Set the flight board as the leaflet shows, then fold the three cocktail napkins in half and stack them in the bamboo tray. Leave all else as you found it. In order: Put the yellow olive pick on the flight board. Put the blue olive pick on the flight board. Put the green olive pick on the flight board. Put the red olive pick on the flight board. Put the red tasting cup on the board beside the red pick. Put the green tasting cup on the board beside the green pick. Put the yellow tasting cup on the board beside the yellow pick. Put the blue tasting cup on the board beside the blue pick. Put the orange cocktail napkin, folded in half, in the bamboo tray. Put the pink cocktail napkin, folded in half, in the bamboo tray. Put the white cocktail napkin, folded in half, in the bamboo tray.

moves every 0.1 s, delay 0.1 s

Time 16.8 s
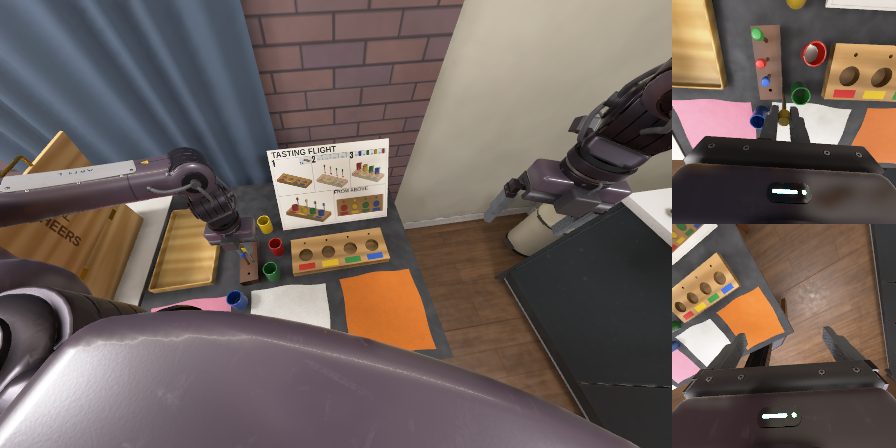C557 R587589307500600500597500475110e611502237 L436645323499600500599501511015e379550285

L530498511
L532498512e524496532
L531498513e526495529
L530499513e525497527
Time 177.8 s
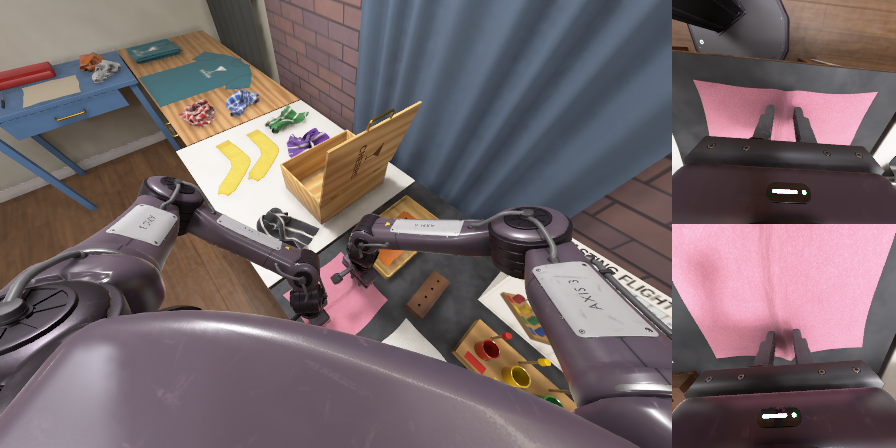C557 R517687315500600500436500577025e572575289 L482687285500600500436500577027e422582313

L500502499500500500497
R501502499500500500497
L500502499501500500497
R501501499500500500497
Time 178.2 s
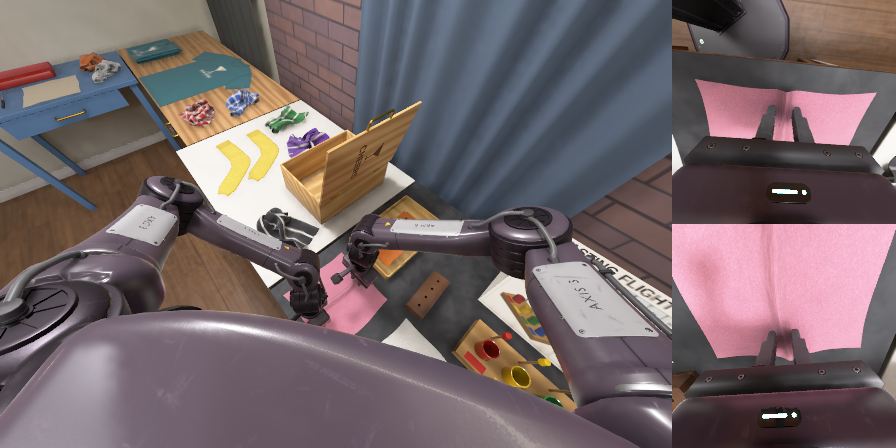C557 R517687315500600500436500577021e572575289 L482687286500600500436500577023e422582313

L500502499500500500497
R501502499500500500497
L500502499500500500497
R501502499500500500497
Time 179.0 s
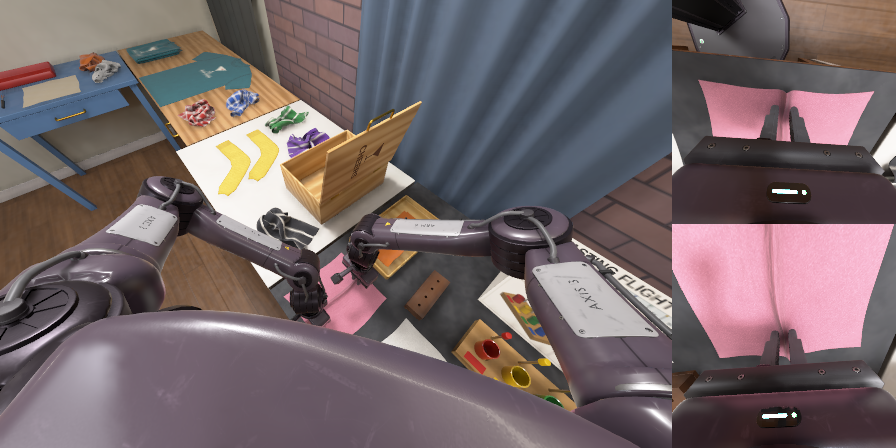C557 R517687315500600500436500576013e572575289 L482687285500600500436500577015e421582313

L500502499500500500497
R501502499500500500497
L500502499500500500497
R501502499500500500497
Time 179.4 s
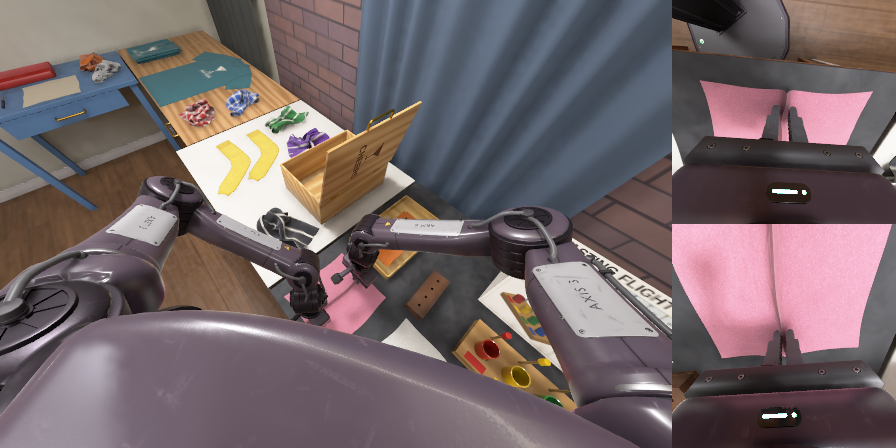C557 R517687315500600500435500576006e572575289 L482687286500600500436500577012e421582313

L500502499500500500497
hold
L500501499500500500497
hold
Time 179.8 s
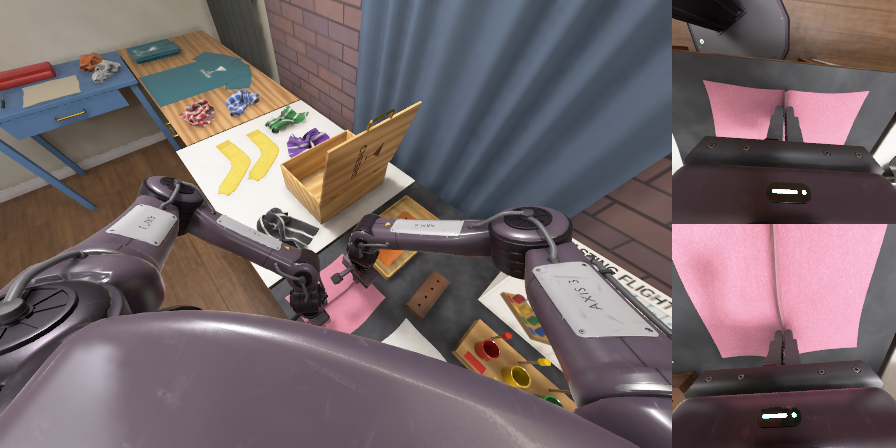C557 R517687315500600500435500576002e572575289 L482687286500600500436500577003e421582313

R501502498500500500507 L500502498
hold
hold
L500502498500500500507
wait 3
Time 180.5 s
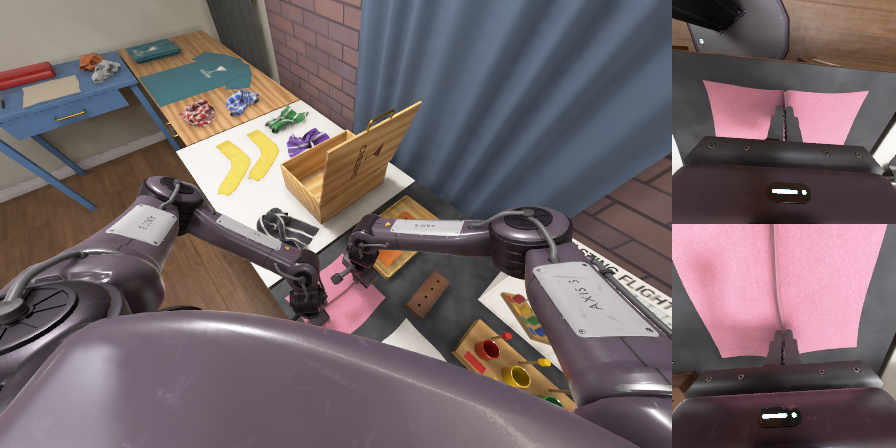C557 R517687315500600500435500576002e572575289 L482687285500600500436500577002e421582313

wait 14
R501502498500500499504 L500501499500500500504
R501501498
R501499498 L500499499
R501495498499501500500 L500495499
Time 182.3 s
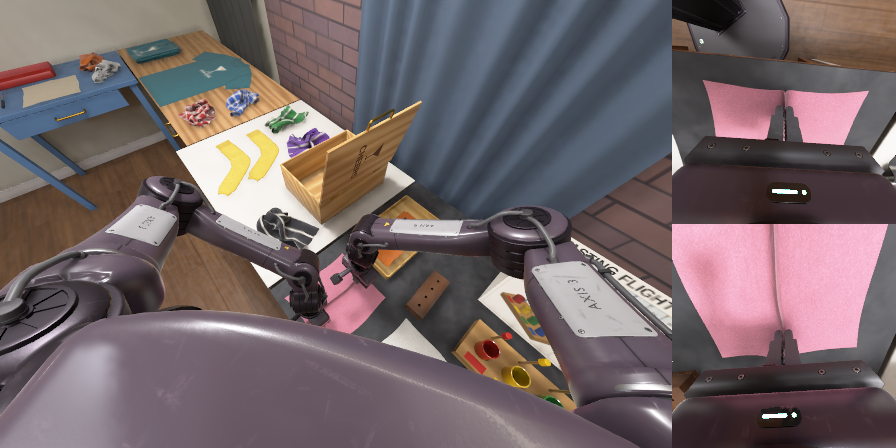C557 R517687315501600500435500576002e572575289 L482687285500600500436500577002e421582313

R501489499 L500489498500499501500
R500484499 L501484498
R500480498 L501481499
R501478499 L501478500
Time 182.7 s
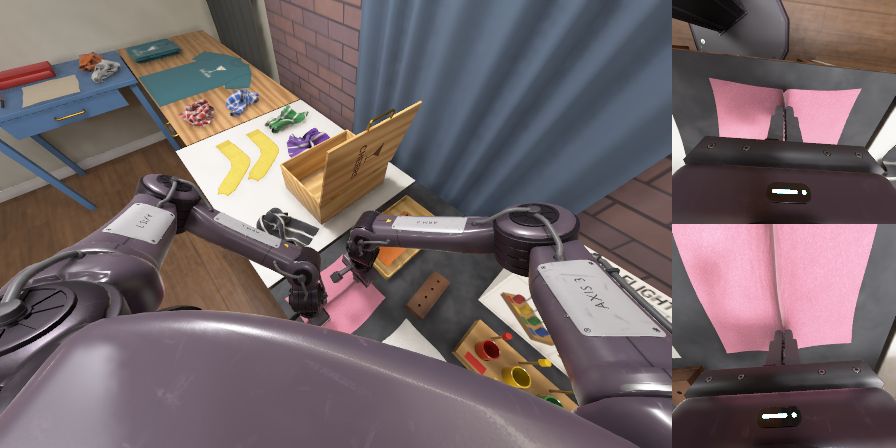C557 R517683314501600499436501577002e573573289 L482683285500600500435500576002e421580313

R501477499 L500477499
R500477499 L500477499
R500477499 L501477499e500488506
R501476499 L501476499e501487506
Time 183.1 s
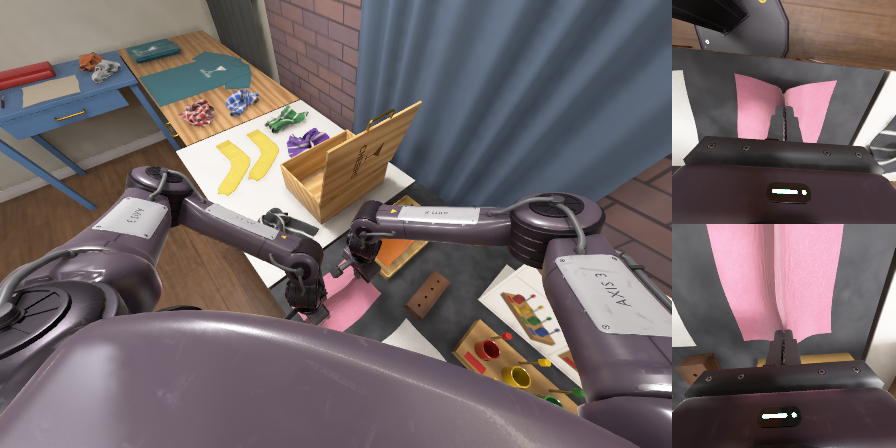C557 R517673314501600500436501577002e576568290 L482673285500600500435500576002e420577314

R502475499 L502476500e502487506
R502475500 L502476501500501500500e504482507
R503476500 L503476501e507476510
R503477501 L503477501e509474510
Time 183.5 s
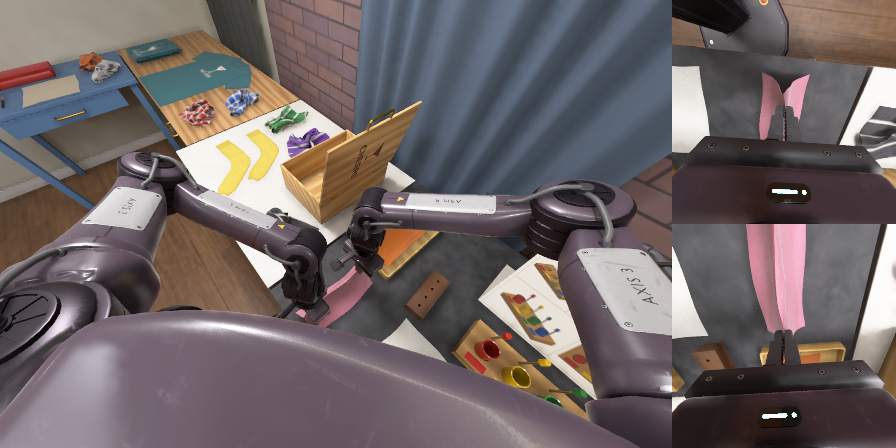C557 R518663314501600500436501577002e579562291 L483662286500600500436500577002e421570317

R504478501 L503478501e508475508
R505480502500501500500 L504479502e507479505
R507482504 L506482504e508481504
R508484506e502482501 L509484506e510478505
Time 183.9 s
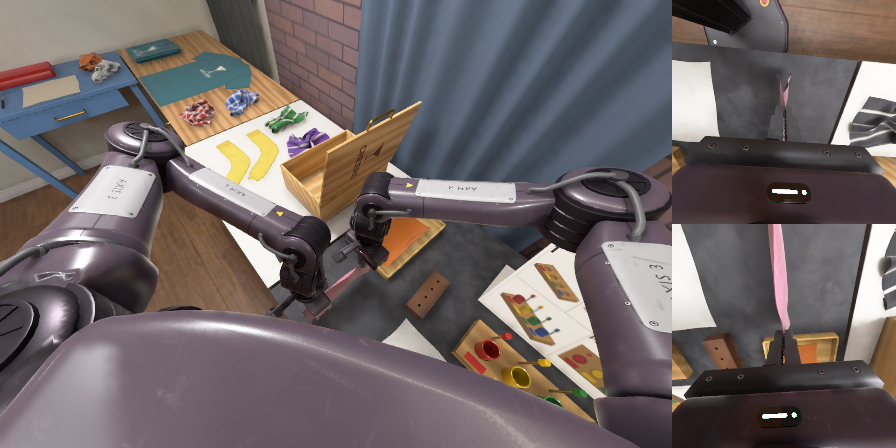C557 R519653316501600500437501577002e582556290 L484653287500600500436500577002e424559320

R509486509e501478501 L511486508e509481504
R510489510e503486500 L510489509
R508492507e503493499 L508493508
R506495504 L506495505
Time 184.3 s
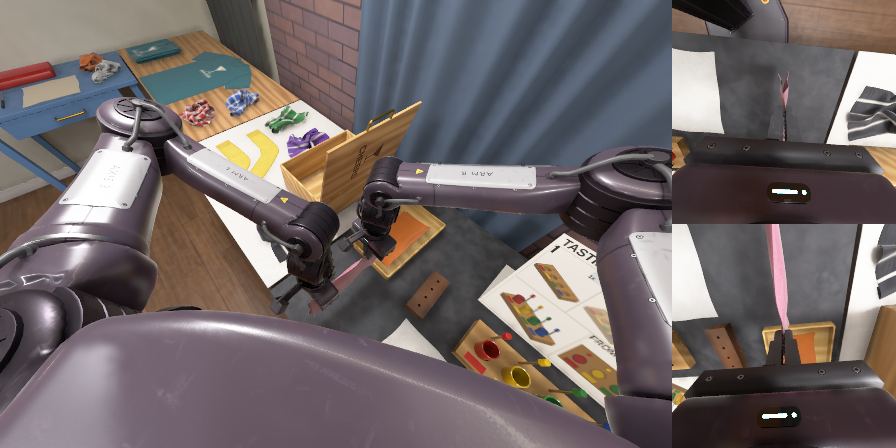C557 R523647320501600500437501577002e583549290 L488647291500600500436500577002e428552322

R503498502 L503497502
R501499500
hold
hold
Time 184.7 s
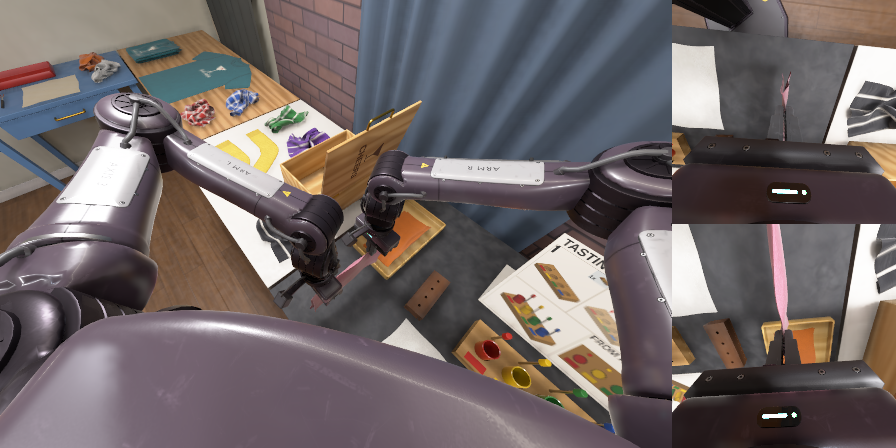C557 R524645321501600499437501577002e584548290 L489645292500600500436500577002e428551322

hold
hold
hold
L500500498
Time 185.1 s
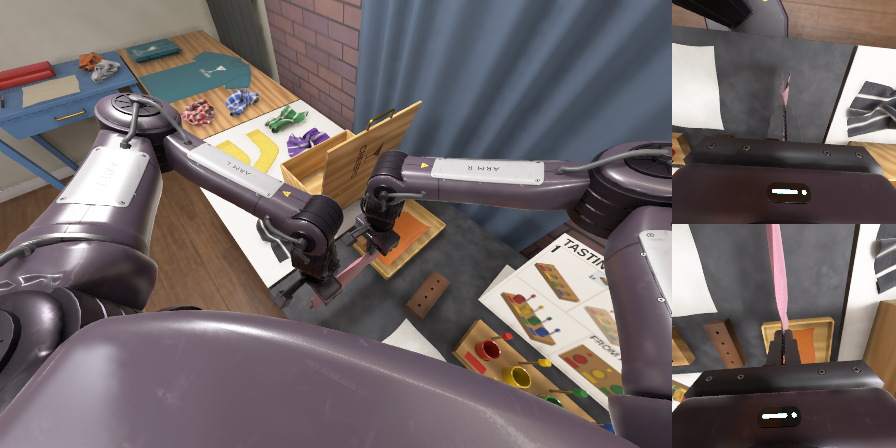C557 R524645321501600499437501577002e584548290 L489645292500600500436500577002e428551322

hold
L500500499
hold
hold
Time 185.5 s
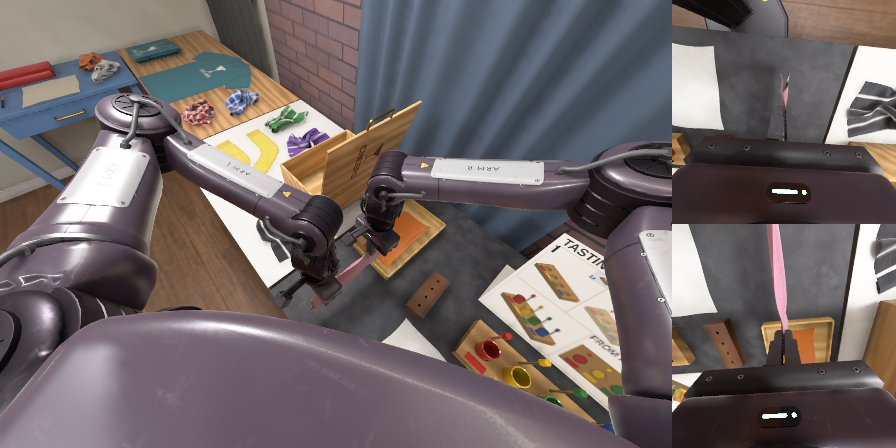C557 R524645321501600499437501577002e584548290 L489646292500600500436500577002e428551322

R503498501501499501500 L503498501501500500500e504495501
R505497504 L506497505e507490503
R509497508502500501500 L509497509502500500500e510486502
R512498512502500502500 L512498512503500500500
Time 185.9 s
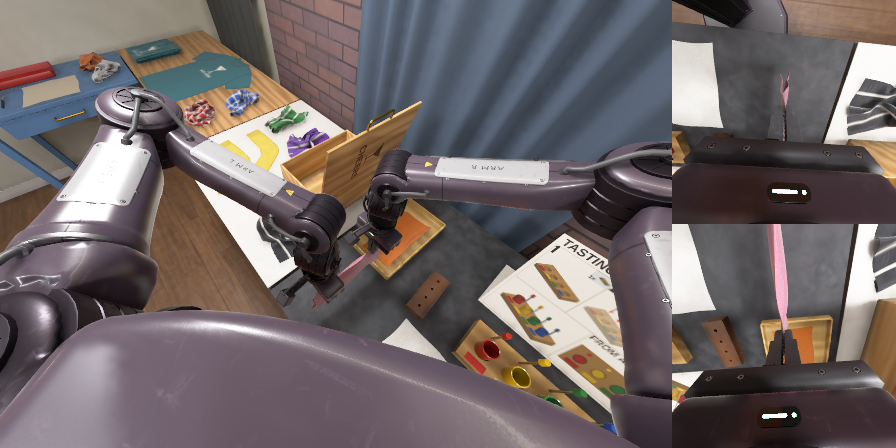C557 R526645323500600500436500577002e585547289 L491645294500600501436499577002e430549323

R515499516502500502500 L515498515503500501500
R516499518502500501500 L517498518503500501500
R517498519502500501500 L517499519503500500500
R517498519502500502500 L517499519503500500500
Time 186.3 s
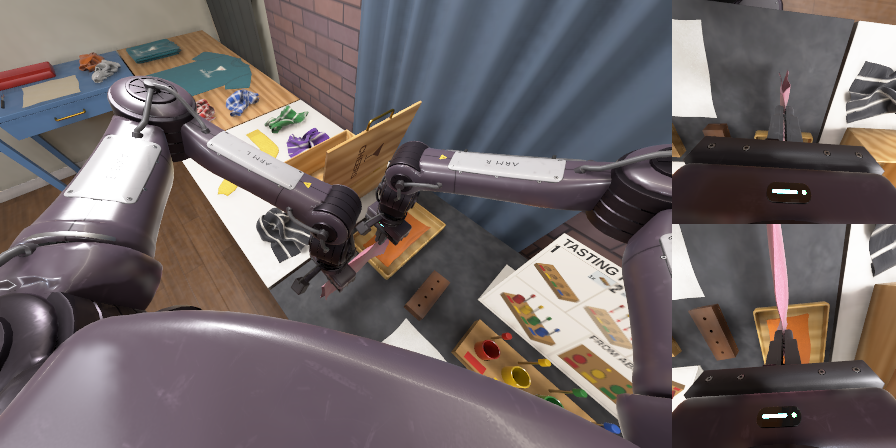C557 R532645330498600503436496577002e588547288 L497645302499600505436495577002e436546324

R516499519503500502500 L516499519503501500500
R517499519503500502500 L516499519504501501500e516496501
R516499519502500502500 L516499520504500501500e517496501
R516499520502500502500 L517499520503500500500e516497500
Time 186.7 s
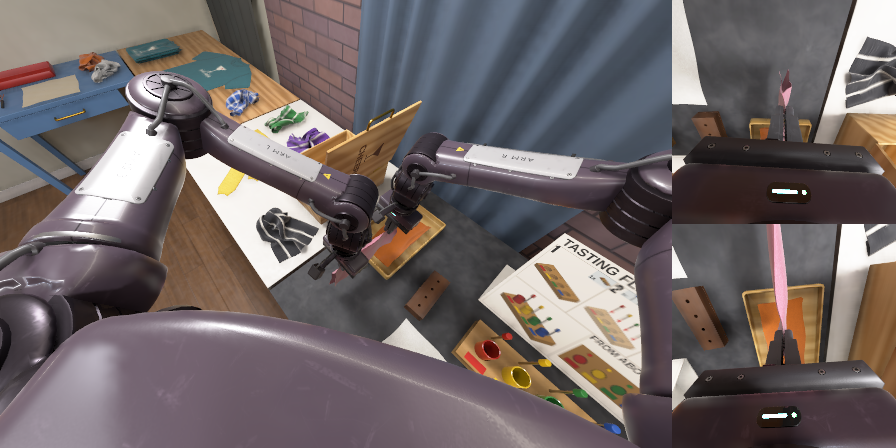C557 R540644339494600507436491577002e591547286 L505645311498599510437491577002e442545324

R515499520503500501500 L516499520503500500500e513500500
R516500519503500501500 L515499520503500500500e515501499
R517498521502500502500e498499502 L516499521504500500500
R518499521502500502500 L518500521504500501500
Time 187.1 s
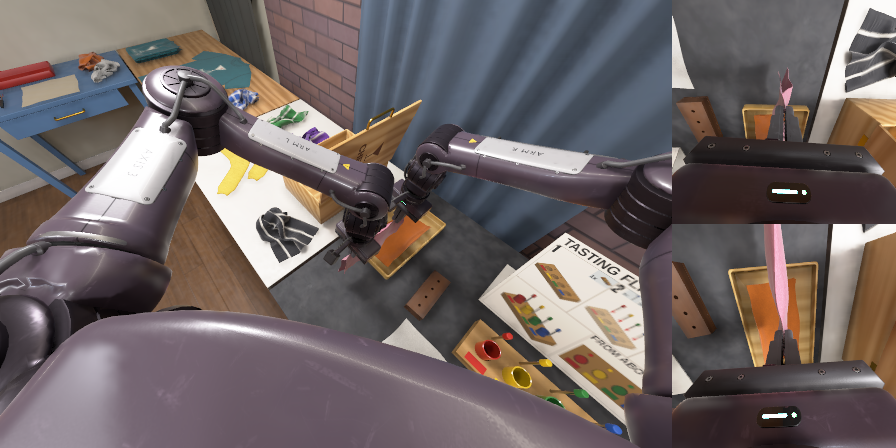C557 R547644349492599510437487576002e592546285 L512644320498599514437487576002e448544324

R519499523503500502500 L520500523503500501500
R520502524 L520501524503500501500
R521500526503500501500 L521499525503501500500
R520500525503500501500 L520500525503501500500
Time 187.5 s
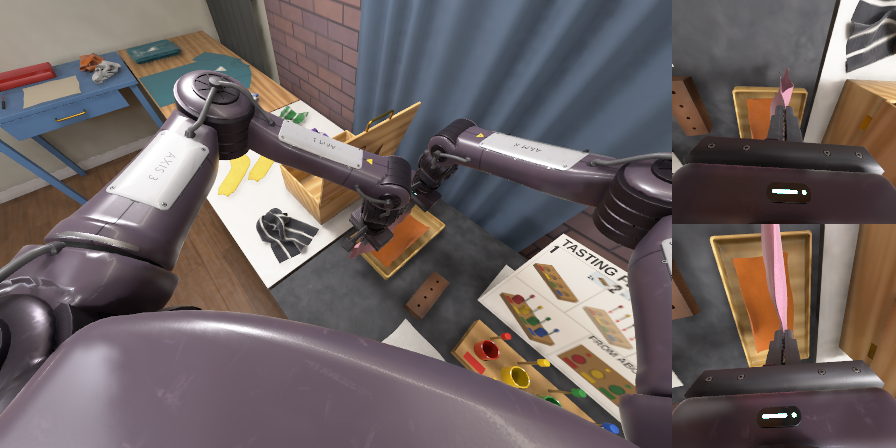C557 R556645360489599513437483576002e590548286 L521645331496598519437483576002e457545323

R519500523503501501500 L519501525504500500500
R518500523503501502500 L517501524504500500500
R516501522503500502500 L515501522504500501500
R512502519503500501500 L512502520503500501500
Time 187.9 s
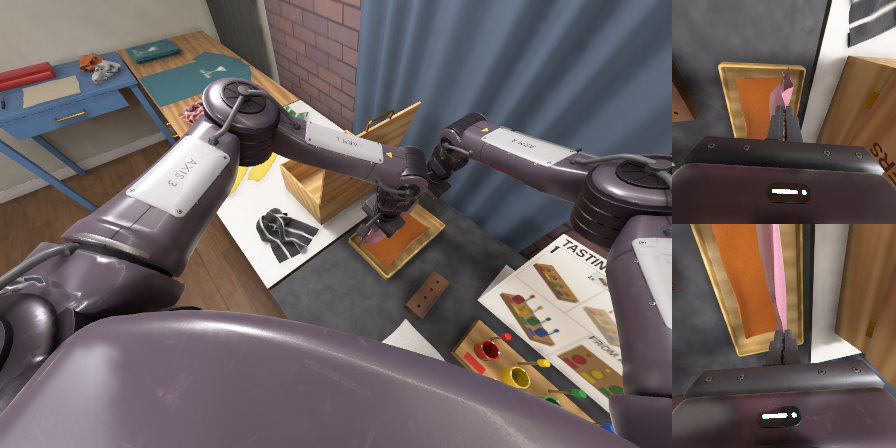C557 R565646371487598517438478575002e586551288 L530646342496597524438479575002e465546321

R508502517503500501500 L508502517503501500500
R504502514503500501500 L504502514504501500500
R499505510503500501500 L499505511504500501500
R496508507503501500500 L495509508503500501500
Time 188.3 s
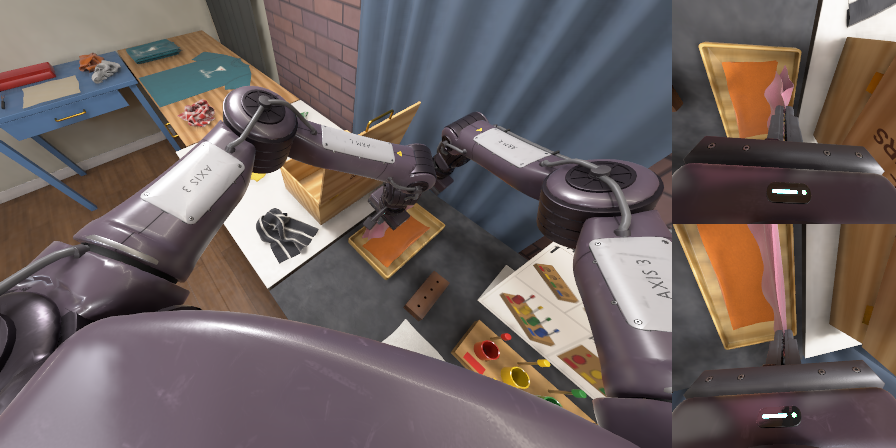C557 R568648379485597521438474574002e578555291 L533648350495596528439474575002e471548319

R494513504503501500500 L494513506503500500500
R494515503 L494516505503500500500
R495514501502500500500 L494515504
R496509500502500500500 L496510502
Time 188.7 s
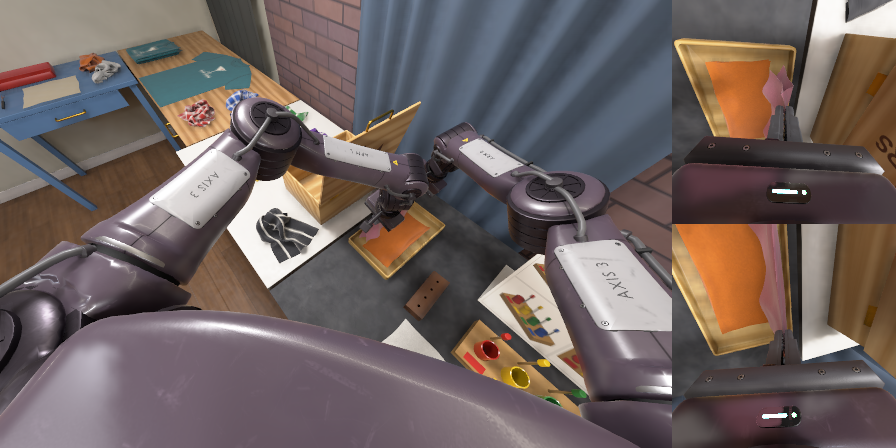C557 R566654382484596524439471574002e572561292 L531654353494594532439471574002e472552319

R498503498 L497504500
hold
R500498495
hold
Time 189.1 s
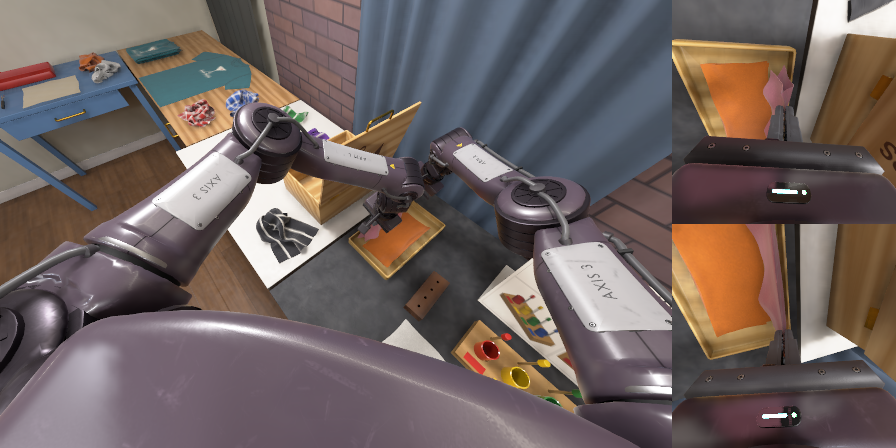C557 R565656383484595525439470573002e569564292 L531656354494594532439471574002e472553319

L499499499
hold
R499499495
R499499493 L498498499
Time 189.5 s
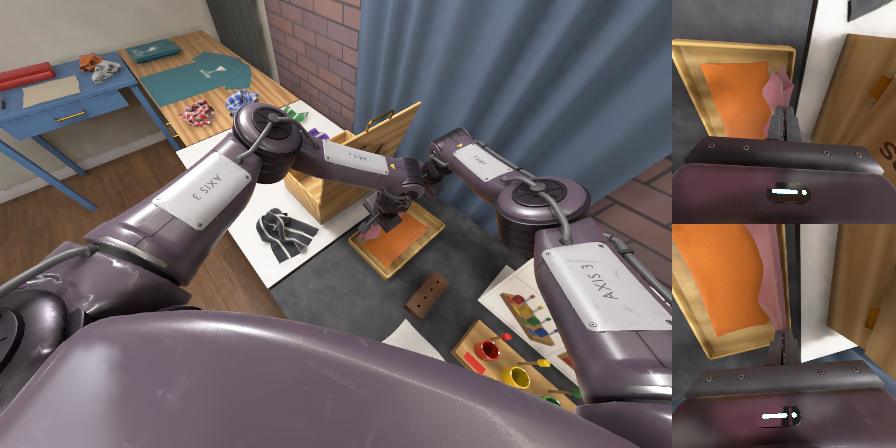C557 R566656383484595525439471573002e569564292 L531656354494594532439471574002e472553319

R499498493
hold
hold
hold
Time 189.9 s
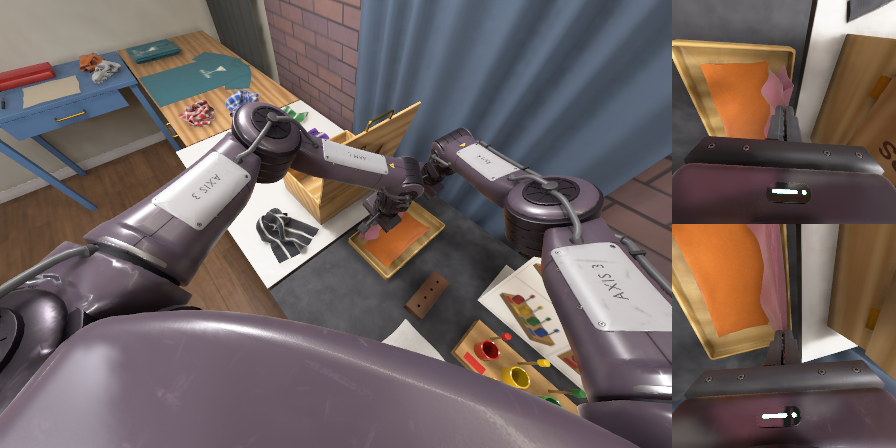C557 R566656382484595525439471573002e571563292 L531656354494594532439471574002e471553319

hold
hold
hold
hold
